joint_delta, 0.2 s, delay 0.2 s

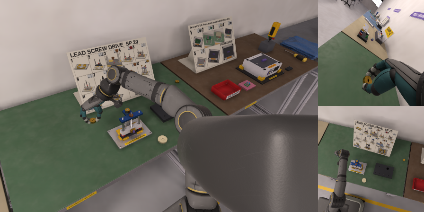R joints 36 40 55 72 0 62 -61, 560 87 161, 0 0 -100, 40 92 0, 17, tips 13 24 104, 20 54 105, 5 54 105. Torso joints 499. Base. Camera -46 282 788, 57 -49 -66, -59 -80 9

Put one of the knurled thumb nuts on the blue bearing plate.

R623537514455512641323485t501513496i499493498m500494498
